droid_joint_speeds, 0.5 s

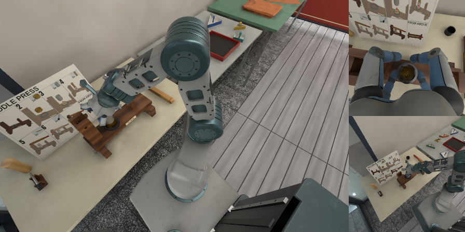R joints 63 -105 10 126 15 8 152, 531 93 214, 60 20 -78, -30 -84 -44, 61, tips 0 -31 153, 24 0 151, 0 49 157, -47 0 157. Torso joints 592. Base. Camera -7 117 791, 41 -36 -83, -66 -75 0

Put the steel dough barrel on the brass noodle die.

[0.00, 0.00, 0.05, 0.02, 0.00, -0.07, 0.02, 0.72, 0.000, 0.000, 0.000, 0.000, 0.000, 0.000, 0.000, 0.000, 0.000, 0.000, 0.000, 0.000, 0.000, 0.000, 0.000, 0.000]
